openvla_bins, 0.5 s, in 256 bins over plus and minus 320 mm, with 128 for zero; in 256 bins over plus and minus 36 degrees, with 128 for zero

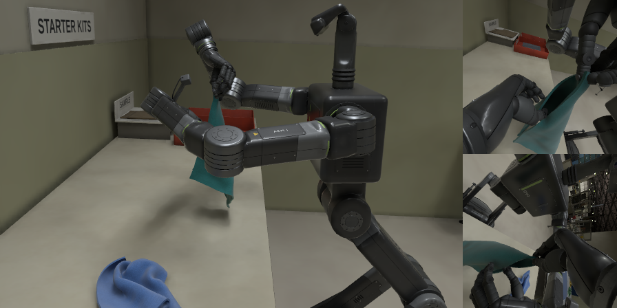R -38 -177 1276, -19 96 -19, 94 13 -31, 0, tips 16 39 125, 22 50 126, 4 46 124, -12 47 122, -28 49 109. L -79 -72 1325, 74 56 38, 26 29 -92, 21, tips 15 -29 124, 21 -65 126, 4 -65 126, -12 -66 121, -27 -68 109. Base. Camera 602, 4 -96 -29

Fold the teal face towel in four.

128 128 128 128 128 128 0 128 128 128 128 128 128 128 128 128 128 128 128 128 128 128 128 128 128 128 128 128 56 128 128 128 128 128 128 128 128 128 128 128 128 128 128 128 128 128 128
